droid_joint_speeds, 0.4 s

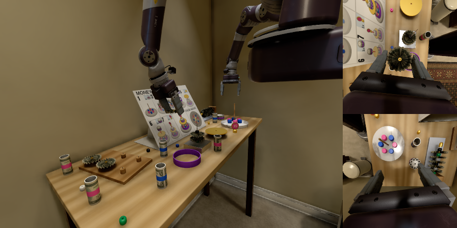R joints 43 52 13 76 12 49 29, 405 -463 987, -3 24 -97, 99 16 0, 94. L joints 3 36 29 97 50 34 34, 417 112 983, -6 -42 -90, -99 13 1, 65. Torso joints 843. Base. Camera 26 567 1097, 65 -73 -21, -76 -65 -7

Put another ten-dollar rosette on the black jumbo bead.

[0.00, 0.00, 0.00, 0.00, 0.00, 0.00, 0.00, 0.00, -0.28, -0.13, 0.10, 0.12, 0.08, -0.05, -0.19, 0.35, 0.000, 0.000, 0.000, 0.000]
